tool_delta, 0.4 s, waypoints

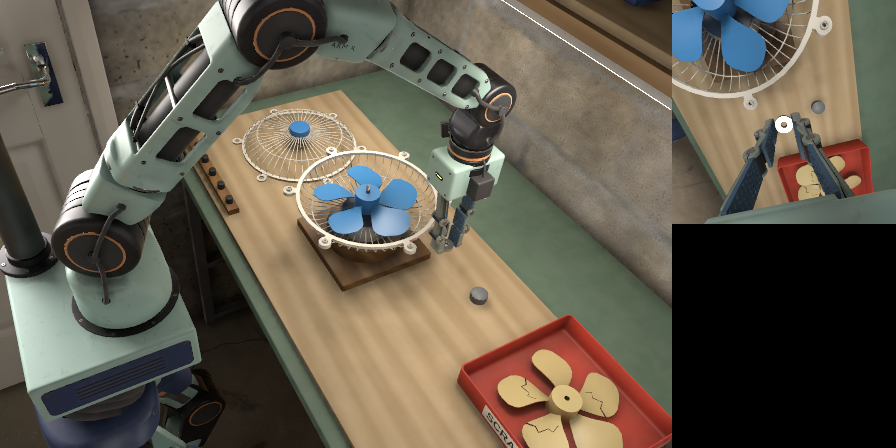R 225 732 719, 1 100 0, 88 -1 47, 25. Base. Camera 913, 4 70 71, 100 -5 0

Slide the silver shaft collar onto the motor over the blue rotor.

R590480480501501500475 B500500500
